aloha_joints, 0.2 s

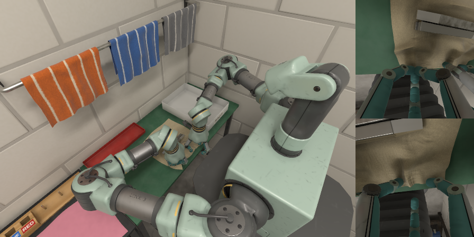R joints 88 33 -110 132 -130 89 23, 335 -121 836, -3 1 -100, -62 -79 1, 51, tips 0 -35 147, 30 17 147, -27 16 147. L joints 82 24 -99 123 -127 82 26, 354 2 854, -5 -25 -97, 63 -76 17, 0, tips 0 7 143, 6 -3 143, -4 -2 143. Torso joints 347. Base. Camera 49 362 1625, 45 -53 -72, -78 -62 -3
[1.431, 0.418, -1.723, 2.152, -2.209, 1.435, 0.447, 0.00, 0.000, 0.007, 0.143, 0.006, -0.003, 0.143, -0.004, -0.002, 0.143, 1.539, 0.569, -1.921, 2.301, -2.275, 1.558, 0.400, 0.36, 0.000, -0.035, 0.147, 0.030, 0.017, 0.147, -0.027, 0.016, 0.147, 0.347, 0.000, 0.000, 0.000]

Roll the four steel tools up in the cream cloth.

[1.432, 0.418, -1.723, 2.152, -2.208, 1.435, 0.447, 0.23, 0.000, -0.016, 0.126, -0.024, 0.014, 0.114, 0.025, 0.015, 0.114, 1.533, 0.569, -1.921, 2.296, -2.272, 1.553, 0.397, 0.27, 0.000, -0.027, 0.145, 0.021, 0.012, 0.145, -0.018, 0.011, 0.144, 0.347, 0.000, 0.000, 0.000]
